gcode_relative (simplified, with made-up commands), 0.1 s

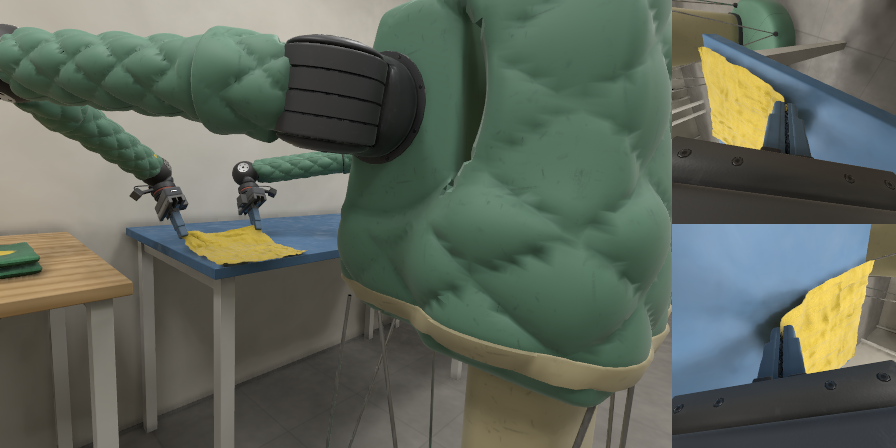R 758 -90 846, -58 13 -80, -81 -4 58, 2. L 760 151 847, -58 -13 -81, 81 -5 -58, 2. Base. Camera -280 581 1040, 70 -70 -14, -70 -71 4

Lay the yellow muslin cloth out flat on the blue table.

T1 G91 G1 X1.5 Y-0.2 Z-2.0 A0.0 B0.0 C0.0 S0.0
T2 G91 G1 X1.7 Y-0.1 Z-1.2 A0.1 B0.2 C0.0 S1.7
